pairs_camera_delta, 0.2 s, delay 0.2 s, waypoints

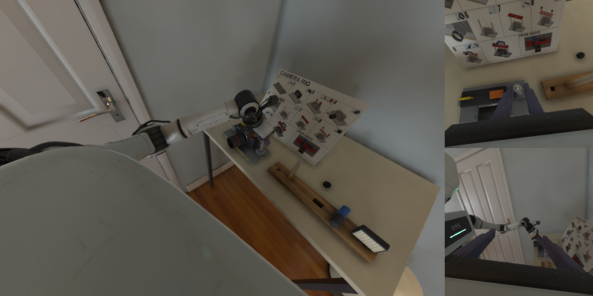R 355 33 194, -77 -42 48, 62 -30 73, 128. L 182 -33 651, 43 38 82, 53 63 -57, 30. Base. Head 38 48. Camera 1361, 0 -67 -74

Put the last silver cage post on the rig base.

R: position x=+0 y=-1 z=+1 rotation rx=+0.0 ry=+0.2 rz=+0.2 | L: position x=-20 y=-12 z=-43 rotation rx=+0.5 ry=-0.3 rz=-0.3 grip=+8 | base forward=+0 left=+0 turn_left=-0.1
